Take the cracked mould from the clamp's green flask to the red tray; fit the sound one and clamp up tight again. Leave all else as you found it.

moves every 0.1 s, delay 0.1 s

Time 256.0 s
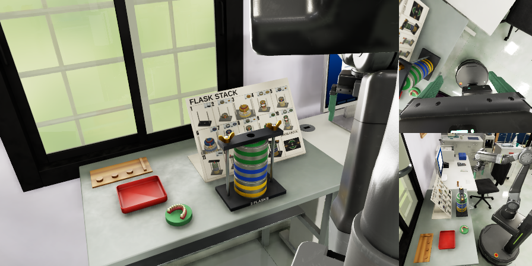C527 R594591434500600500586500449110e559515350

hold
R495500503500498500500
R488500508500495500500
R478500516500491500500
R468500524500487500460
R461500529500484500460
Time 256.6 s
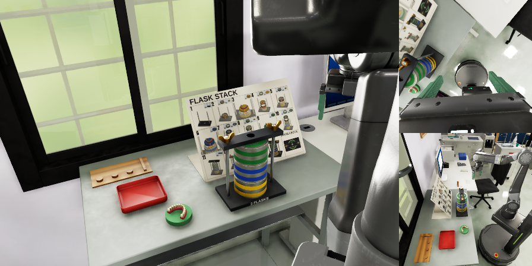C527 R587591439500600500591500458100e559515352

R459500530500483500460
R459500530500483501460
R459500531501483501500
R461501529501484500500
R464501526500485500500
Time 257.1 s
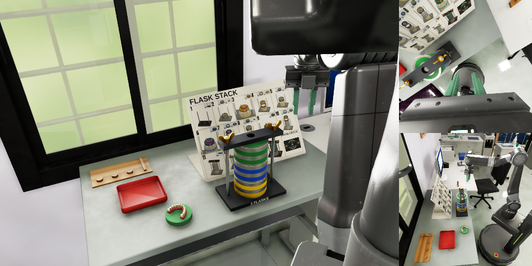C527 R564592456500600500599499489030e555517364

R470500522500487501500
R476500517501490501500
R483499512501493501500
R489499507500495500500
R494499503500497500500
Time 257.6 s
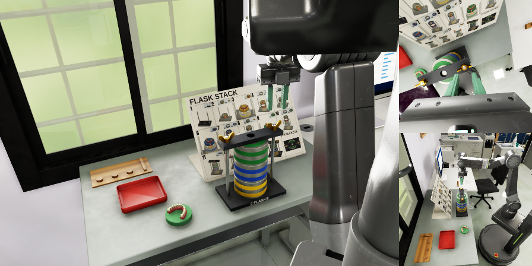C527 R549592467500600500600500509030e550521374

hold
hold
R501500499
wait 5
R501498498
hold
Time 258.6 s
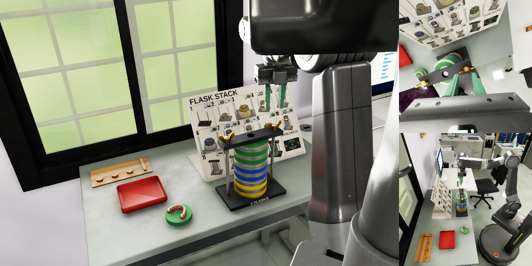C527 R548592467500600500599500511030e549521376

hold
R501500498500503500500
R501504498500519500500
R502509498500536500500
R502511498500544500500
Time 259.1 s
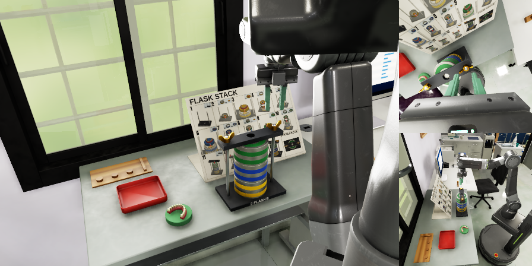C527 R549593467500600500600500491030e549521375

R502512498501543500500
R501517498501527500500
R501521498
R501519498500501501500
R501513499500497500500
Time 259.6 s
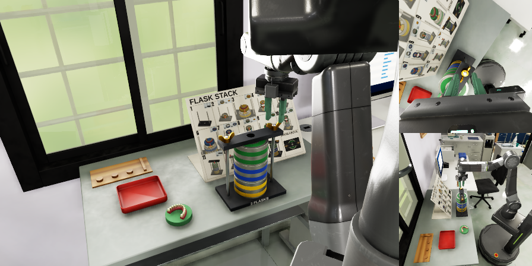C527 R549603467500600500583500444030e549522376

R500506499500480500500
R500502498500461500500
R501499498500453500500
R501499497500451500500
R501499497500451500500
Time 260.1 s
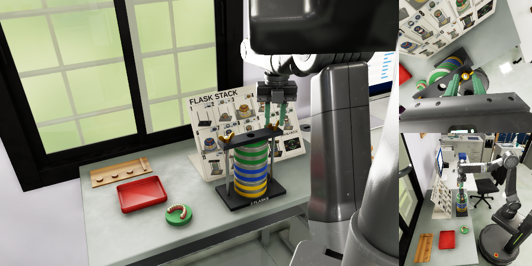C527 R549606467500600500599500489030e549522377

R501499497500455500532
R501499498500472500500
hold
hold
hold
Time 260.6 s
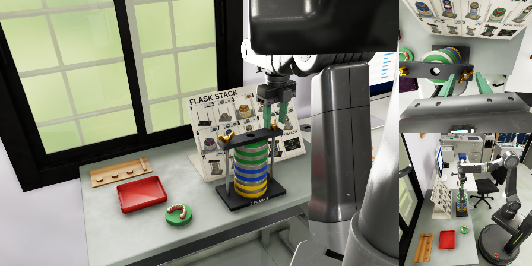C527 R549605467500600500587500549059e549522377

hold
R501499499
R506500502500499500500
R513500504
R522499496500498500500
R528498490500496500500
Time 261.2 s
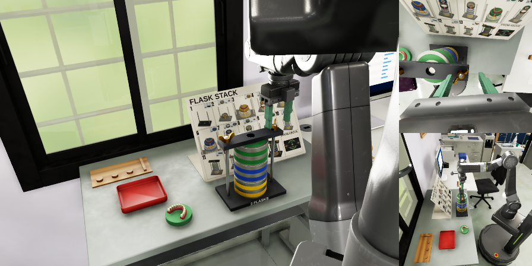C527 R553606468500600500586500550063e550522378

R527498502500496500500
R517499520500495500500
R499499529500495499500
R483499528501496499500
R473499513501495500500
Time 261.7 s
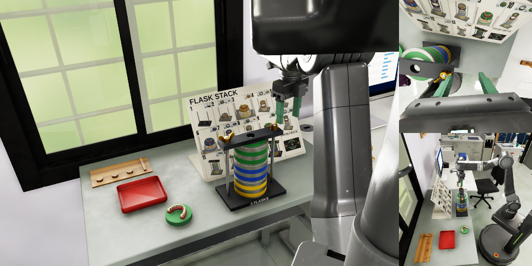C527 R560605475500600499582501558062e552525384

R472499494501495500500
R486498477501496500500
R502499469500496501500
R519499476500495501500
R529499491500495500500
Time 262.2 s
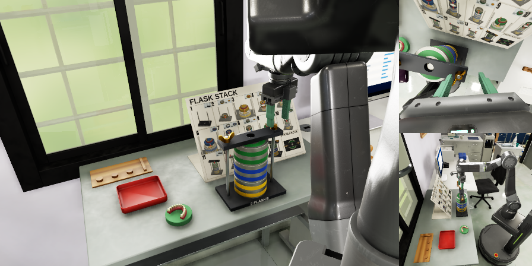C527 R554605468500600501576500565062e550523380

R523499511499495500500
R509499526499495500500
R490499529500496499500
R475499521500496499500
R470499503501495500500
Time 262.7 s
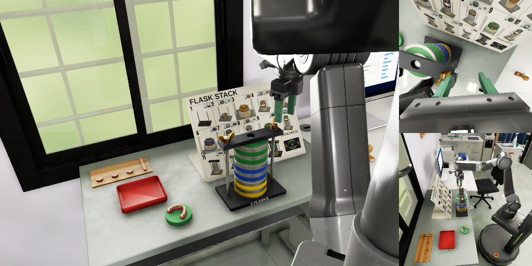C527 R558605477500600499570500572062e551526386

R476499485501495500500
R494498473501496501500
R511498471500496501500
R526499483500496500500
R529499500500495500500
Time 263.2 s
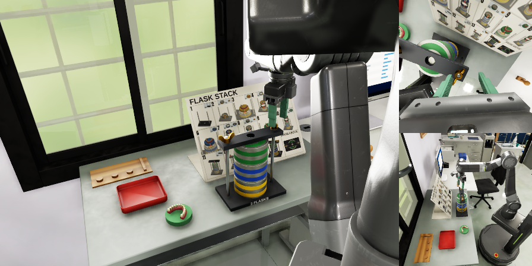C527 R554605469500600501563500578062e550523380

R517500518499495500500
R500499529499495500500
R481499525500495499500
R469499512501495499500
R472499493501496500500
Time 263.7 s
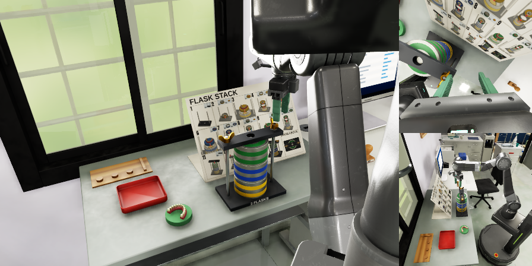C527 R555604479500600500555500584062e550527388

R484499477500496500500
R503499472500496501500
R520498476500496501500
R529499492500495500500
R526499510500495500500
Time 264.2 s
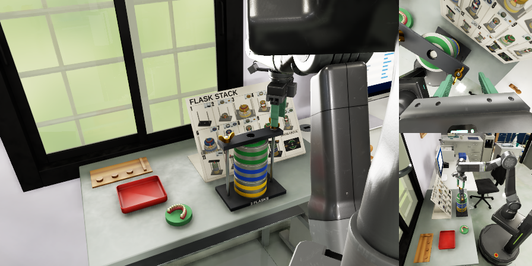C527 R554604469500600500548500588062e550523380

R509499523499495500500
R490499527500495500500
R474499518501495499500
R468499502500496500500
R477499484501496500500
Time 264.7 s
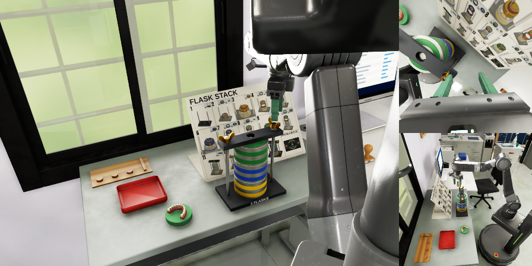C527 R552604479500600500539500592062e549527388

R492499472501496500500
R496500471
R495501479
R501503487
R507502491
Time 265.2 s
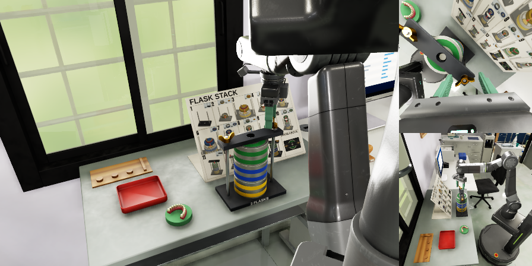C527 R547605468500600500535500594062e548523379

R508501494
R505500497
hold
hold
hold
R501499499500495500500
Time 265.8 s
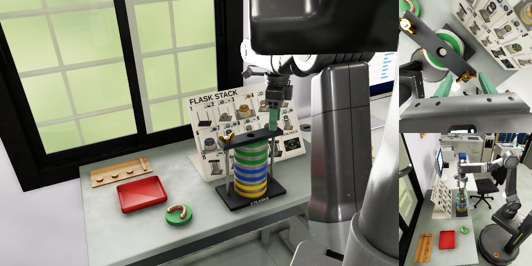C527 R549605467500600500535500594062e549522377

R501499499500487500500
R500499499500487500500
hold
hold
hold
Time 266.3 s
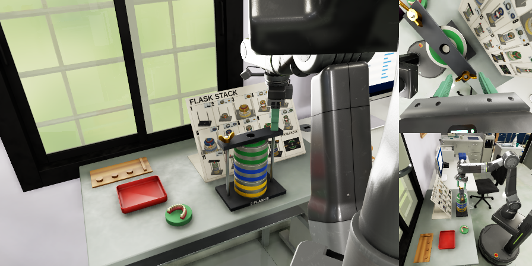C527 R549605467500600500521500598062e549522377

R501500499500499500468
hold
hold
hold
hold
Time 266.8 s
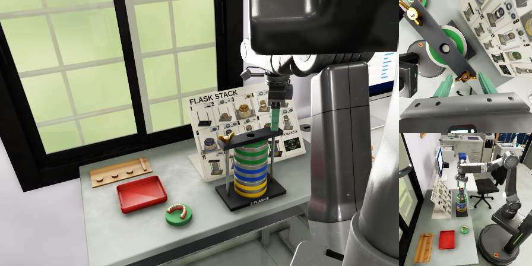C527 R549606467500600500520500598054e549522377

R500499498
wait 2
R500498498
R500496498
R501494498
R501493498
R500493498
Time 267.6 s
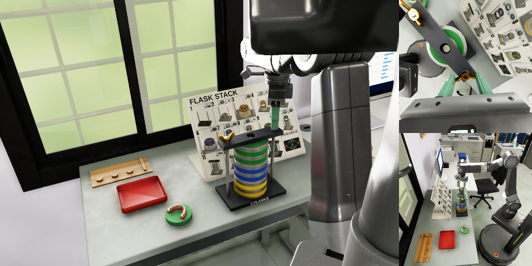C527 R549604467500600500520500598049e549522377

R500493498
R501494499
R501495499
hold
R500498499
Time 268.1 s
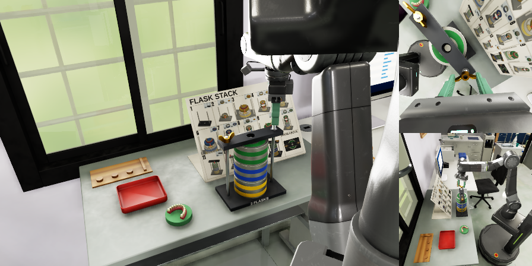C527 R550602467500600500520500598049e549522376

hold
hold
hold
R506496502
R513494506500499501500
R523494513500497501500
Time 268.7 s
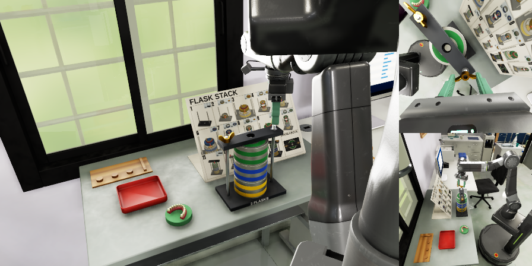C527 R550601467500600500520500598049e549522377

R530498517500495500500
R532514518501494500500
R530529517501494500500
R527538515500495499500
R524541514500495499500
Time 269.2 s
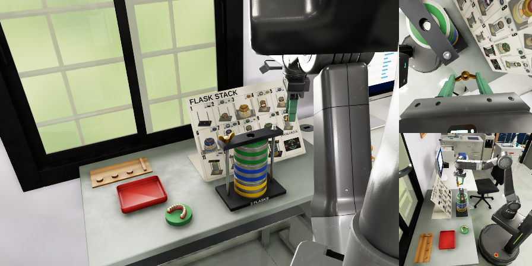C527 R565606477499600500511500599049e554526387

R522542513501494500500
R522542512501494500500
R523542512501495500500
R522542512501495500500
R522542512500495500500
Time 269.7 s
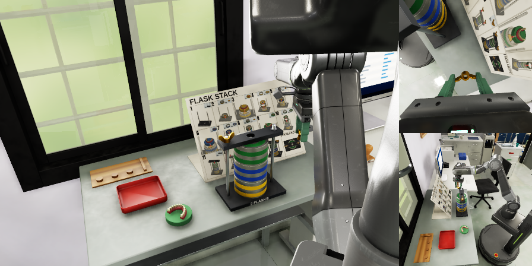C527 R578630485499600500500500600049e559536402

R522541512500495499500
R519539511501495499500
R515535508501496500500
R511529505501497500500
R507523503
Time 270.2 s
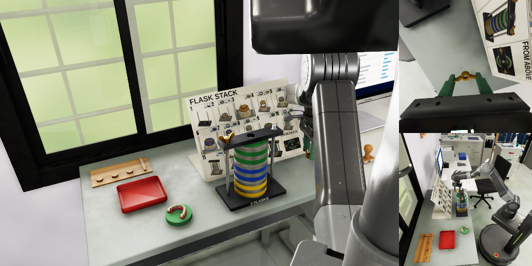C527 R588653492500600500491500600049e564548415

R504515501500499500500
R502509500500499500516
R500504500
R500501499
hold
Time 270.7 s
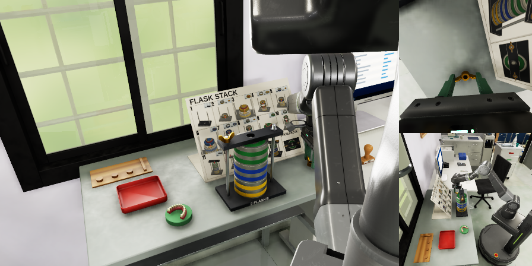C527 R590661493500600500489500599049e566552419

hold
hold
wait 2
R498490498500503500500
R496478497500508500500
R491465494500514500500
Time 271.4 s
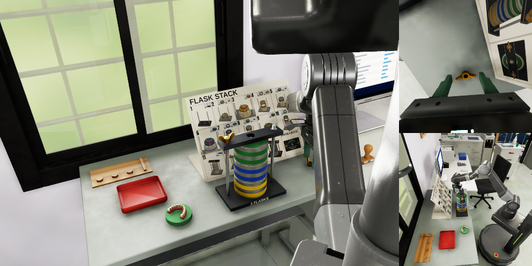C527 R590659493500600500492500600065e565552418

R486455492500520500500
R483450491500524500500
R482449490500526500500
R482449490500526500500
R482449490500526500500
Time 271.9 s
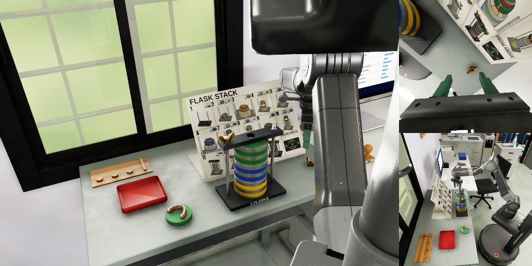C527 R581633488500600500534500594065e561540407

R483450490500527501500
R482450489500527501466
R481450489499527500500
R478452488499528500500
R471459484500529501500
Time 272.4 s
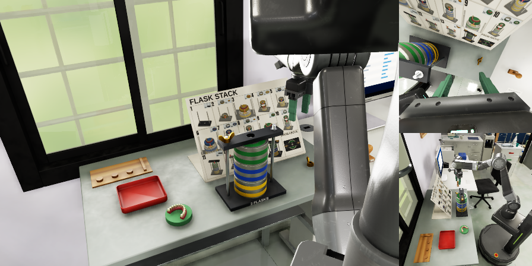C527 R571605483500600500577500564065e556530394

R464467480500531501500
R458479477499531500500
R454490476499529500500
R453497475500528500500
R453500475500527501500
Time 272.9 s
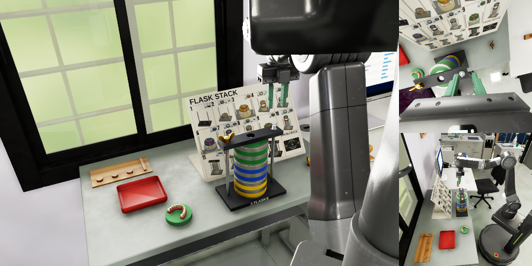C527 R549593471500600500599500512031e549523381

R452501475500526501500
R453501475500526500500
R456501476500525500500
R460501479500523501500
R467501482500519501500
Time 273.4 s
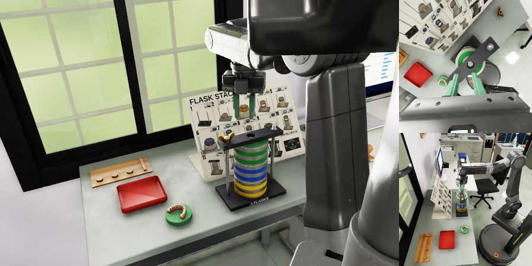C527 R523594458501600500593500464031e543520369

R474500485500515501500
R483500490500510501500
R490500494500506501500
R495500497
hold
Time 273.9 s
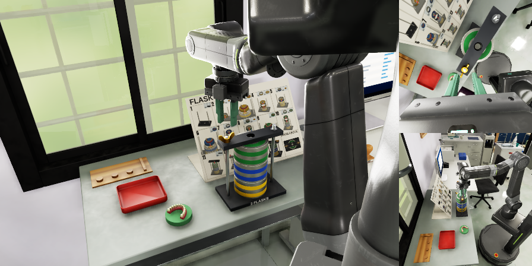C527 R512594452500600500583500445031e541519365

hold
hold
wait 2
R501507500
R501514500
R500519500
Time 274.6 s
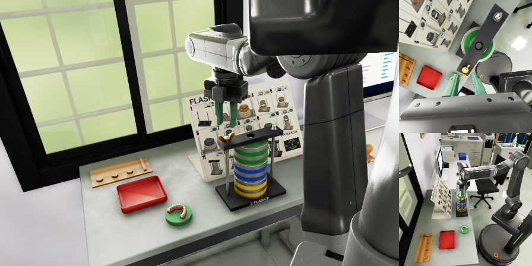C527 R512596452499600500583501445031e540519366

R500521499500500500500
R501517499
R501510499500497500500
R501504499500480500500
R500501499500461500500
